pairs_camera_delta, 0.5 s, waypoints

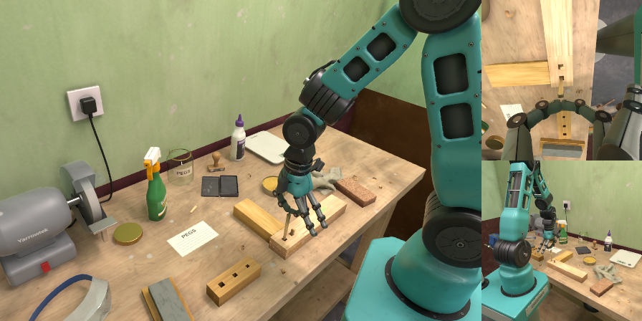R 115 122 789, -6 84 54, 68 43 -59, 0, tips 0 -7 109, 19 85 109, 0 5 110, -19 85 110. Camera 1466, 7 -84 -54

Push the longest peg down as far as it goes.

position x=+1 y=+12 z=+8 rotation rx=+0.1 ry=+0.0 rz=+0.0 grip=+1 thumb thumb_x=+0 thumb_y=+2 thumb_z=-2 index index_x=+0 index_y=-9 index_z=+7 middle middle_x=+0 middle_y=-5 middle_z=-4 ring ring_x=+0 ring_y=-5 ring_z=+4
